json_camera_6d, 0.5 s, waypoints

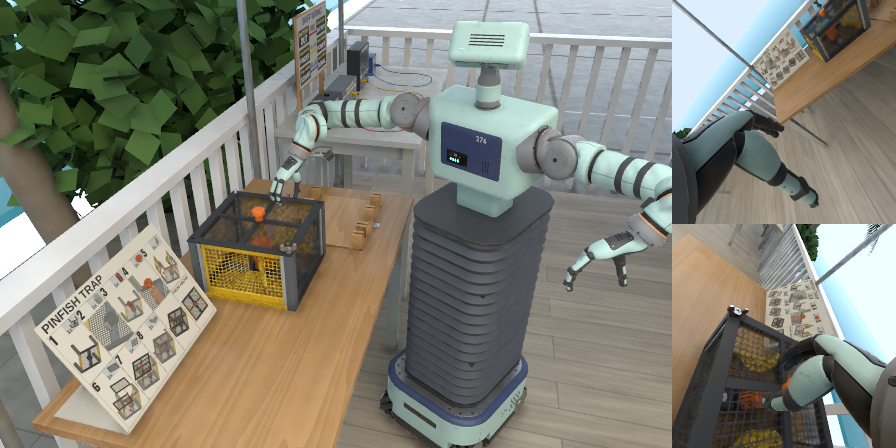R -135 -72 1504, -2 84 54, -75 35 -57, 43, tips 13 12 104, 20 67 105, 6 67 105. L 475 107 993, 2 86 52, 100 -2 0, 81, tips 13 10 103, 18 -89 104, 3 -90 105. Base. Camera 972, -2 -86 -52
{"right": {"position": [-0.135, -0.072, 1.504], "rotation": [0.667, 0.417, -0.618, -0.745, 0.348, -0.569], "gripper": 0.043, "thumb": [0.013, 0.012, 0.104], "index": [0.020, 0.067, 0.105], "middle": [0.006, 0.067, 0.105]}, "left": {"position": [0.475, 0.107, 0.993], "rotation": [-0.009, -0.517, 0.856, 1.000, -0.021, -0.002], "gripper": 0.081, "thumb": [0.013, 0.010, 0.103], "index": [0.018, -0.089, 0.104], "middle": [0.003, -0.090, 0.105]}, "base": [0.000, 0.000, 0.000]}

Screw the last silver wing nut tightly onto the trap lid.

{"right": {"position": [-0.149, -0.144, 1.685], "rotation": [0.728, 0.438, -0.527, -0.682, 0.386, -0.622], "gripper": 0.043, "thumb": [0.013, 0.011, 0.104], "index": [0.020, 0.067, 0.105], "middle": [0.005, 0.068, 0.105]}, "left": {"position": [0.475, 0.106, 0.993], "rotation": [-0.010, -0.516, 0.856, 1.000, -0.022, -0.002], "gripper": 0.081, "thumb": [0.013, 0.010, 0.103], "index": [0.018, -0.089, 0.104], "middle": [0.003, -0.090, 0.105]}, "base": [0.000, 0.000, 0.000]}
